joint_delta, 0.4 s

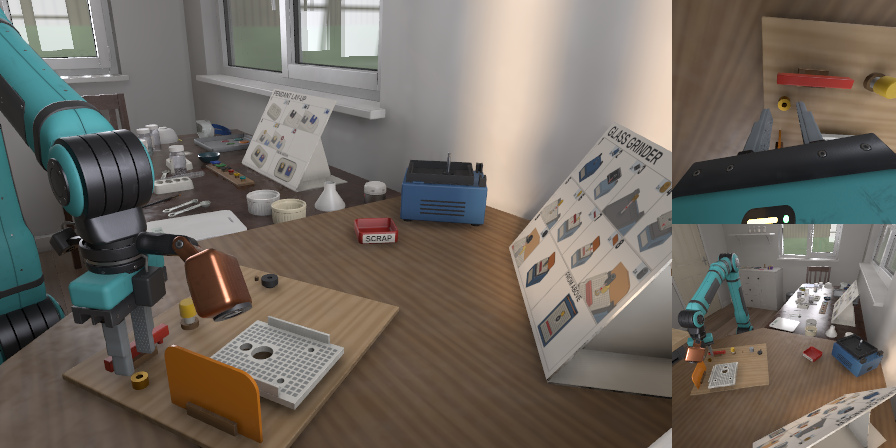R joints 30 -3 114 0 69 -31, 537 -276 55, 0 -1 -100, -2 100 -1, 34. Base. Camera 884 -707 414, -21 91 -36, 98 22 0

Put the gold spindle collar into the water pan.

R500505512500483501500 B500500500
